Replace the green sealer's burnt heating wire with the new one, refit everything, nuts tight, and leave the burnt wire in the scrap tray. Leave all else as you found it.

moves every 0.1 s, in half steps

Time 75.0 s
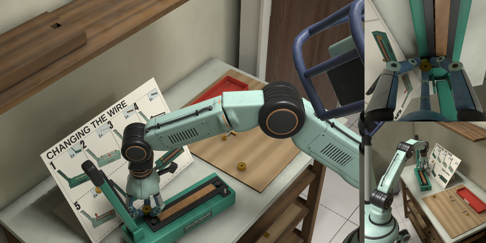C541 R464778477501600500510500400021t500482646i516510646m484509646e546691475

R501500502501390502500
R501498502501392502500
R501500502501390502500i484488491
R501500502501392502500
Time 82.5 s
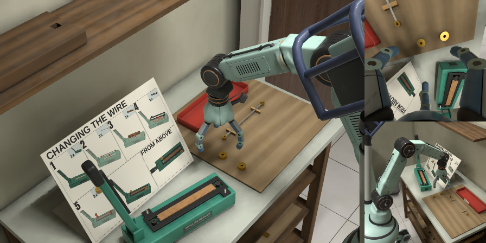C541 R515771534502600498500498400112t500435646i554531647m445532647e579670493

R471498457497572495500t500506500i490494500m510494500
R471498457497572495500t500507500i490494500m510494500
R473498458496574493500t500508500i490494500m510494500
R473500458497572492500t500508500i490494495m510494496
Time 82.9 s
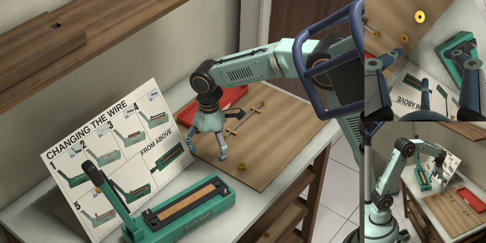C541 R509770525504600495447498415087t500443646i542524647m457525647e576671491

R471502457498572494500t500508500i490494492m511494492
R471500457498574494500t500509500i488493487m512494487
R474500457499572491500t500511496i489494491m511494490
R473500455499572491500t500512492i490495494m510494494
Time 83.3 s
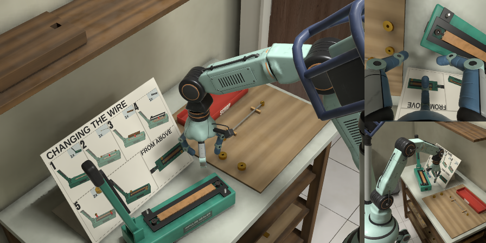C541 R504770517506600492414501449060t500453646i529516636m471517636e572673490

R471500457499572491500t500512489i493496498m508495498
R473500458499572491500t500513490i495497499
R473502458501574490500t500510494
R471504457502574489500t500507497
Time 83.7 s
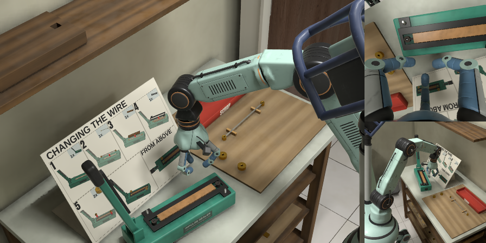C541 R497770506508599489401509509034t500472633i520512632m480512632e568675488

R471504457502570489500t500504499
R474508457501570490500t500497502m501500500
R474510460501570490500t500498501i494496497m506497497
R474516460502568489500t500503499i500500501m499500500
